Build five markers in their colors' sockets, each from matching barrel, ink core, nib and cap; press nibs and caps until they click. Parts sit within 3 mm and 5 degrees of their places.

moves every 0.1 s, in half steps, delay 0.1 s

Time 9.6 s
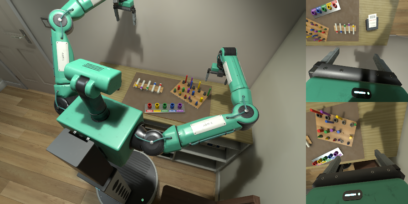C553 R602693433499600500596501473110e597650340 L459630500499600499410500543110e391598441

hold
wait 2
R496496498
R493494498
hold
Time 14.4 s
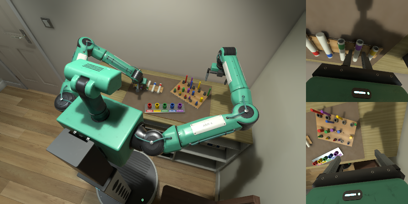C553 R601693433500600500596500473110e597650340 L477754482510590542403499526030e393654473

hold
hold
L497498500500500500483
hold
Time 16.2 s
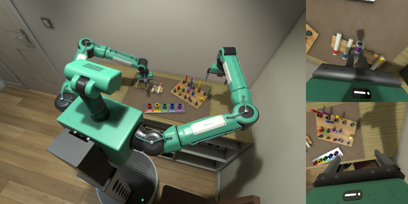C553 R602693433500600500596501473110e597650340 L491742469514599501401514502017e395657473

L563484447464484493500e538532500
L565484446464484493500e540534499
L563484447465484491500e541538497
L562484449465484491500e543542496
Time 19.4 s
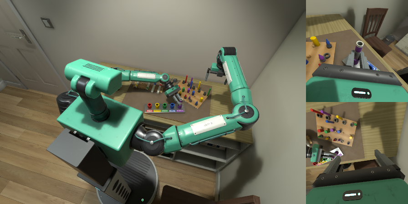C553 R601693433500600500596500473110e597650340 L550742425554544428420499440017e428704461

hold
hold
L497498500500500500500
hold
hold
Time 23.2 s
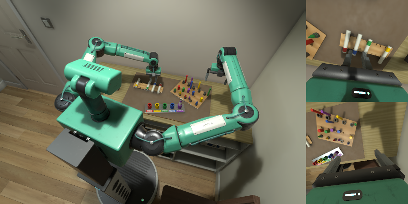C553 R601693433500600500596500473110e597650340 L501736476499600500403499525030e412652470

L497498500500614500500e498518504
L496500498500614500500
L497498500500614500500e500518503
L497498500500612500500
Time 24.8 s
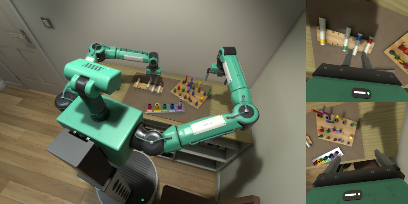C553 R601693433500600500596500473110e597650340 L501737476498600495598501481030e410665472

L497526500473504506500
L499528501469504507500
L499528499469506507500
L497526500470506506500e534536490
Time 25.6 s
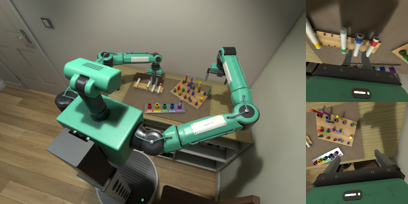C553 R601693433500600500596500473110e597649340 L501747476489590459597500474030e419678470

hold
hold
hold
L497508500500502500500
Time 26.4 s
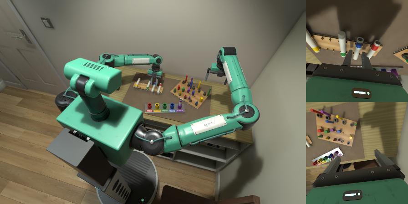C553 R601693433500600500596500473110e597649340 L501751476488590458596501473030e421681469

L497516500
L499506499
hold
hold
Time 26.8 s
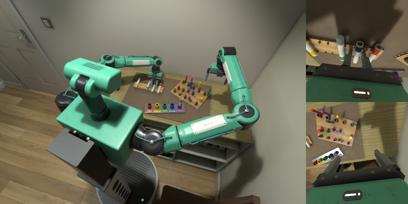C553 R601693433500600500596500473110e597649340 L501755476487590458596501473030e421684469

L497498500500500500483
hold
hold
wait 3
L497496500510496499500
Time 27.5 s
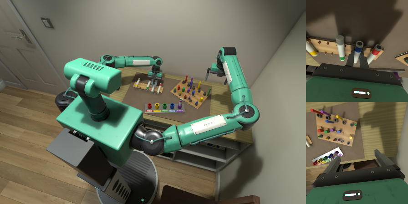C553 R601693433500600500596500473110e597649340 L501755476487590458596501473017e422684469

L497494503521494499500
L497492506531492501500e490466507
L497488508534490501500e491456505
L498482510537488502500e493456504
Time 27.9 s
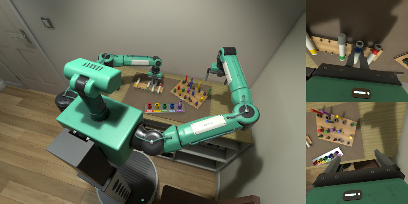C553 R601693433500600500596500473110e597650340 L501754477489595473597505478017e418677470

L498476510538488500500
L498472504538490500500
L500466503538490500500
L503468500538490500500
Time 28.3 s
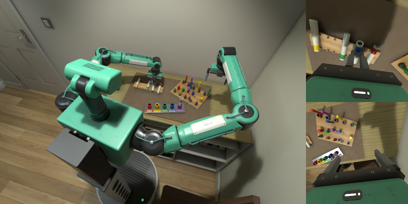C553 R601693433500600500596500473110e597650340 L501749479489599499599510488017e417667471

L503468500540492502500
L504470496538494500500
L505472493538494500500e529456484
L507474490538496500500
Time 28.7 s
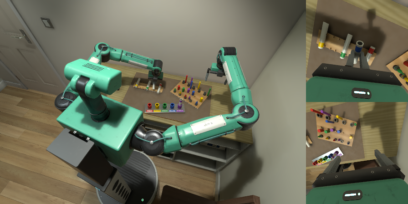C553 R601693433500600500596501473110e597650340 L502743479488597523599513496017e419660469

L510474488540498499500
L512478484540502499500
L512480484538504497500
L513484482537508496500
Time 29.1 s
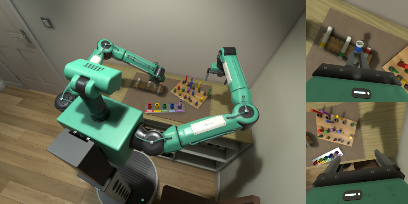C553 R601693433500600500596500473110e597650340 L505738477489586550599512501017e427652465

L513486482536512494500
L516488479534518493500
L518490478533522491500
L519490477530524491500e528484480
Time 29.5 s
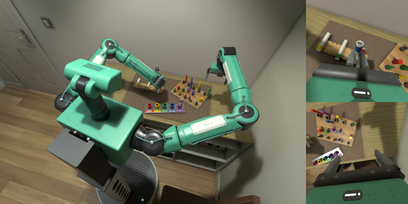C553 R601693433500600500596500473110e597650340 L508736473497570571599509495017e434648461

L521490475526528490500
L521490475520532490500
L520490474516534491500
L521490473513536491500
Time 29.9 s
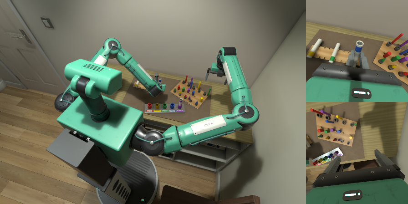C553 R601693433500600500596501473110e597650340 L513734468518555582597504476017e438645457

L520492471512538492500
L521494470507538493500
L521494470505538493500
L523492468503540494500
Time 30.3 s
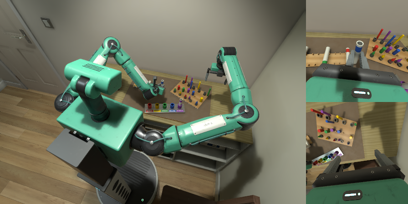C553 R601693433500600500596500473110e597650340 L518733463542547578587502451017e437643457

L520492468503540497500e483488505
L518494467501540499500e475498512
L520494465500540497500e458518528
L519494464499540499500e458522528
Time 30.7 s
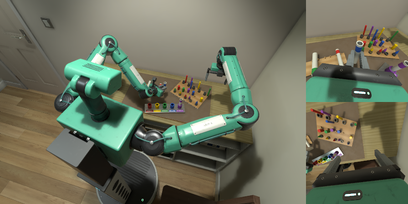C553 R601693433500600500596501473110e597650340 L523731456563544563570501429017e433642459

L517494468500540500500
L517494465500540500500
L517494463500540500500
L516494464500540500500
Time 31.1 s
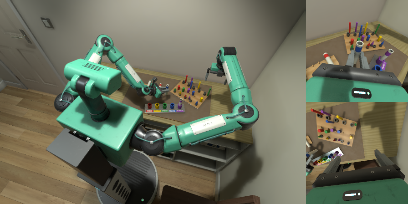C553 R601693433500600500596500473110e597650340 L528731448581545539543501410017e424644464

L516494467499540499500
L514496465499540499500
L514496465500540500500
L513494464500540500500
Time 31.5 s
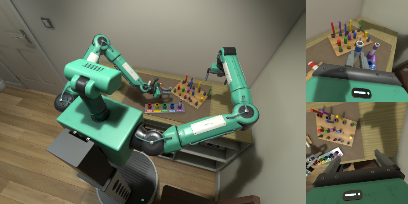C553 R601693433500600500596500473110e597650340 L531730442588544517519500402017e420645466

L513492464500540500500
L511494465499540499500
L511494465499540499500
L508494468500540500500
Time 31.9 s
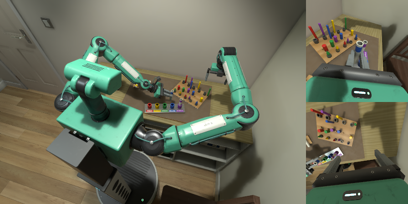C553 R601693433500600500596501473110e597650340 L535729434589545491490500400017e415651469

L507494469501540499500
L504498475501540499500
L501504477500540500500
Re498500507 L496506484499540501500e488592508
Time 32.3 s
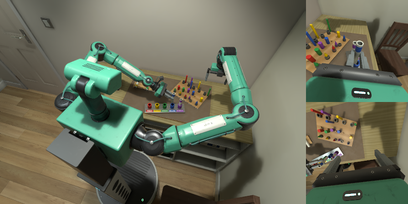C553 R601693433500600500596500473110e597650340 L537729428583545466462500408017e411663472

L493508487499538499500e494586503
L493506493499530499500e499566499
L496502493499522499500
hold
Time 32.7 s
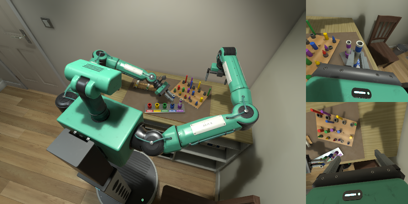C553 R601693433500600500596500473110e597650340 L537731425571544445439500421017e410678472

L496500496
hold
hold
L499502501499500499500
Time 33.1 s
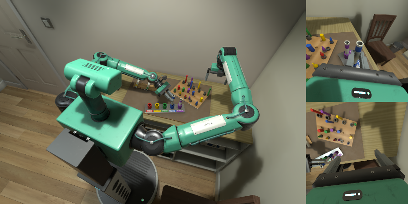C553 R601693433500600500596500473110e597649340 L536731425568544442435500424017e410681472

L500508503497500497500
L500514503
L499518501
L499530499
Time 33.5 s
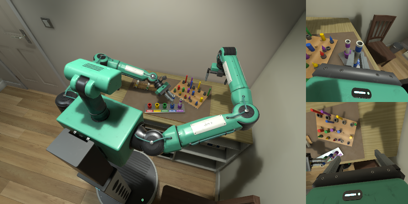C553 R601693433500600500596500473110e597649340 L537733426569542441435499424017e410684472

L497542500500500500500
L497538500
L497528500
L497514497
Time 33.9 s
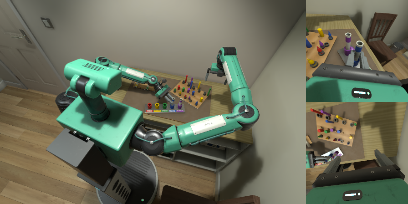C553 R601693433500600500596500473110e597649340 L537740426569542441435499424017e410690471

hold
hold
L497500500
L497500500500500500513
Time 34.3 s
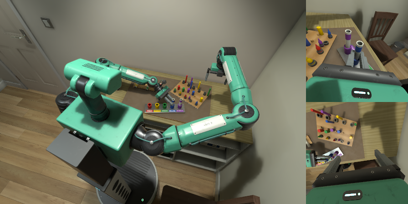C553 R601693433500600500596500473110e597649340 L537742425569542441435500424017e410692471

hold
hold
hold
hold
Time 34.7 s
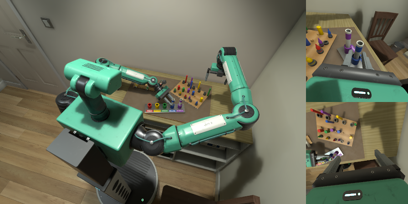C553 R601693433500600500596500473110e597649340 L537743426569542441435499424030e410692470

hold
hold
hold
hold
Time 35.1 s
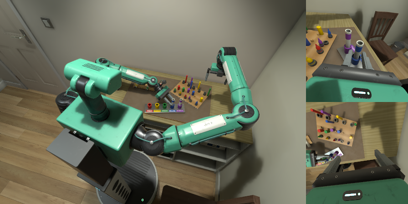C553 R601693433500600500596500473110e597649340 L537743426569542441435499424030e410692471

hold
hold
hold
hold
hold
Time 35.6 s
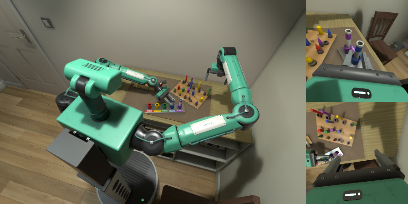C553 R601693433500600500596500473110e597649340 L537743426569542441435499424030e410692471

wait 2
L487494507508504503500
L475492515517510506500
L468486521525514507500
L464484525531518510500
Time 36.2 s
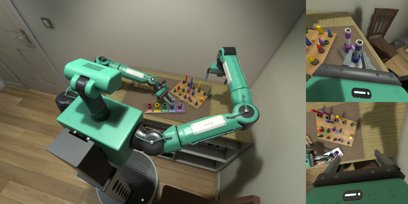C553 R601693433500600500596500473110e597649340 L534742428565549441432503427030e410684472

L465478527534518510500
L465478527534518510500
L465490530532518511500e510430496
L462504535532520511500e510436493
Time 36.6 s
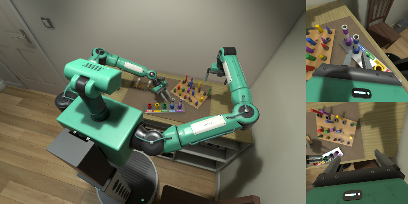C553 R601693433500600500596500473110e597649340 L528738433555564446423513437030e410671472

L460510539534520510500e507448493
L459510541535518511500e505454493
L460508539534518510500e506456492
L460510539534518510500
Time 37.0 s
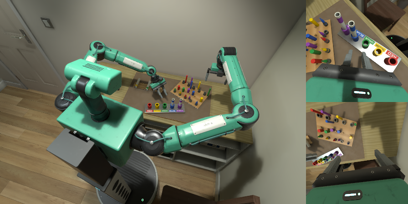C553 R601693433500600500596501473110e597650340 L520740441543579457414520453030e411658471

L461510541534518510500
L460508542533518513500
L460508542533518513500
L461506541534518510500
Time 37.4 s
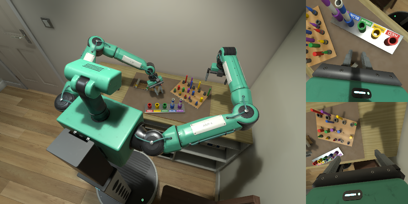C553 R601693433500600500596500473110e597650340 L512742450532591473407523470030e412649469

L460508542534520510500
L460506542534518510500
L460506542534518510500e503478492
L461506544534518510500e496500501
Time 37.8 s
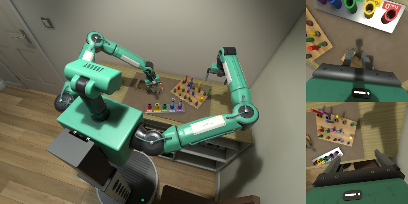C553 R601693433500600500596500473110e597650340 L504744459522597492403521488030e413640466

L461506544534518510500e488514508
L461504544534518510500e483520511
L461504544534518510500e480526513
L461504544535518511500e485520511
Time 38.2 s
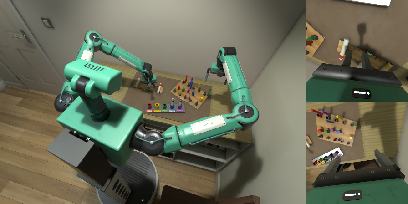C553 R601693433500600500596500473110e597650340 L496746470515598516401514508030e408642467

L464504544534518510500e487520509
L467506538532518511500e493518507
L478512526527514508500e500520506
L490512512518510505500e507520505
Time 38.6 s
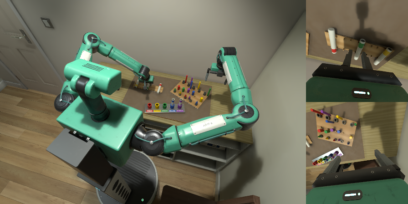C553 R601693433500600500596500473110e597650340 L490747477511593534402504522030e406644469

L496508501510504502500e508516503
hold
hold
hold
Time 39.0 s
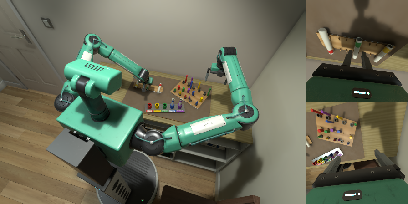C553 R601693433500600500596500473110e597650340 L489749479511590542403499526030e407646469

L497500500
hold
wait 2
L499512499500502500500
L501522499
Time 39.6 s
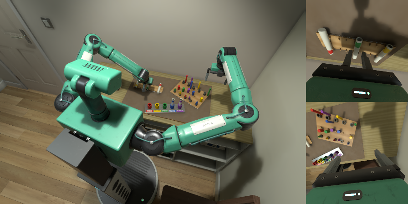C553 R601693433500600500596500473110e597650340 L489749479511590542403499526030e407646469

L500526500e508530506
L500522500e500534508
L497514500
hold
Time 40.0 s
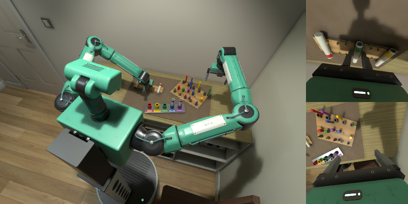C553 R601693433500600500596500473110e597650340 L489754479511590541404499527030e407651470

hold
L497498497500500500483
hold
hold
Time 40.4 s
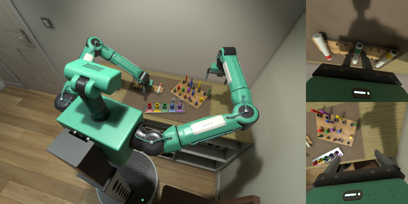C553 R601693433500600500596500473110e597650340 L489755479511590541404499527017e407652471

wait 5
L497496500
hold
hold
L497498497
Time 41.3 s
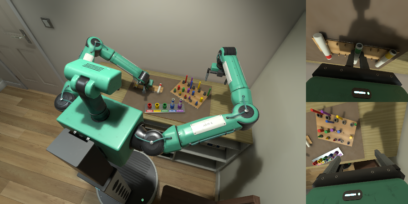C553 R601693433500600500596500473110e597650340 L489755479511590541404499527017e407652471

hold
L499496499499500499500
L497486497492496497500
L497472494482492498500
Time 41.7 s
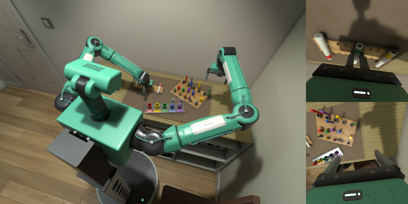C553 R601693433500600500596500473110e597650340 L489754479511591540404500527017e407652471

L498460491473490497500
L499454487466488496500
L505458479465486494500
L514466468463486496500
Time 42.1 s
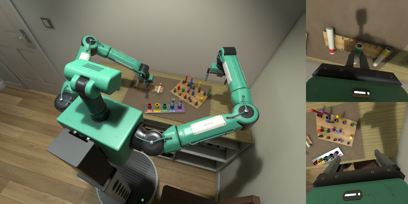C553 R601693433500600500596500473110e597650340 L490745476511598519402508516017e400650471

L522478456463486496500
L526484449463486496500
L528486447463486496500
L529484446463486496500
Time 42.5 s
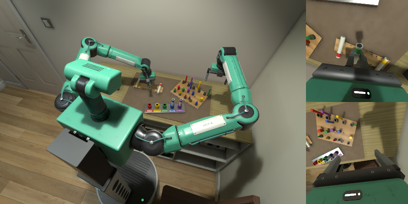C553 R601693433500600500596500473110e597650340 L495742468513599498401513505017e400654472

L529484446465486494500
L528484447465486494500
L529484446462486494500e508534503
L529484446463486496500
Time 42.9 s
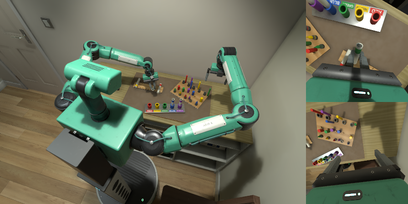C553 R601693433500600500596500473110e597650340 L502738455518594470402516489017e402662473

L531482448465486494500
L529482449465486494500
L529482449463486496500
L528480447463484496500
